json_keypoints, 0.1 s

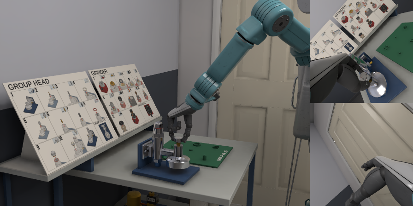R 311 -463 362, 94 33 -1, 32 -89 32, 96, tips 15 -12 123, 21 106 124, 4 106 125. L 374 582 139, 0 1 -100, -98 -17 0, 15, tips 15 -26 124, 15 -67 125, 7 -44 63. Base. Camera -304 1555 485, 62 -76 -19, -78 -63 1
{"right": {"points": [197.4, -503.3, 364.0, 292.1, -411.8, 343.5, 329.0, -515.1, 381.2], "thumb": [15.0, -12.0, 123.1], "index": [21.2, 105.6, 124.3], "middle": [4.0, 106.3, 125.3]}, "left": {"points": [373.5, 581.2, 258.9, 356.6, 579.0, 138.9, 390.7, 585.0, 139.0], "thumb": [15.4, -26.1, 124.3], "index": [15.0, -67.5, 125.3], "middle": [6.8, -44.0, 63.2]}, "base": [0.0, 0.0, 0.000]}

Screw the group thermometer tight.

{"right": {"points": [197.9, -503.4, 364.0, 292.7, -412.0, 343.4, 329.6, -515.3, 381.1]}, "left": {"points": [375.3, 580.4, 259.9, 366.2, 584.2, 139.9, 385.3, 578.0, 139.9], "thumb": [15.6, -38.3, 121.4], "index": [16.1, -56.2, 122.7], "middle": [6.8, -44.0, 63.0]}, "base": [0.0, 0.2, 0.000]}
